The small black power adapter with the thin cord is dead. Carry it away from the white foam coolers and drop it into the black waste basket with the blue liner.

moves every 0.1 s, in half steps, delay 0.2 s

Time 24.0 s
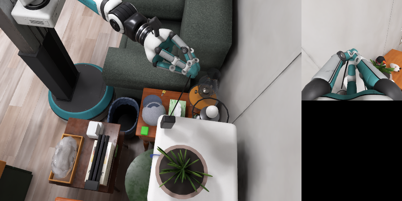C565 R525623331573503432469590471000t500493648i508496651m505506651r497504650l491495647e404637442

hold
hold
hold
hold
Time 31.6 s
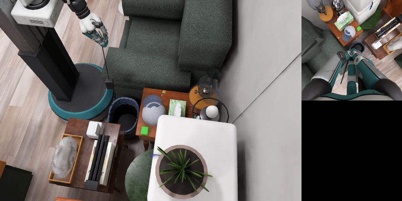C565 R442714426541587471412546513000t500493648i508496651m506506651r497504650l491495647e353594490

R496526499
R496514499
R498506500
hold
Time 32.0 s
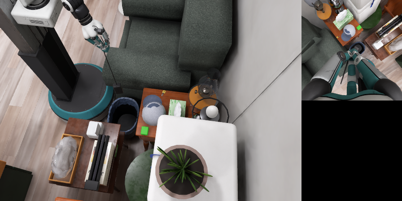C565 R442723426541587471412546513000t500493648i508496651m506506651r497504650l491495647e359595486

R498498500
hold
hold
hold
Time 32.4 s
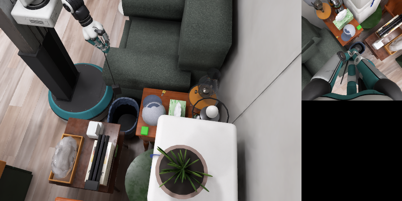C565 R442724426541587471412546513000t500493648i508496651m506506651r497504650l491495647e360595485

hold
R496498497
R497500495
hold
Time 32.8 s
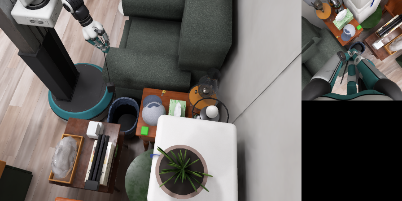C565 R442724426541587471412546513000t500493648i508496651m506506651r497504650l491495647e360595485

hold
hold
hold
hold
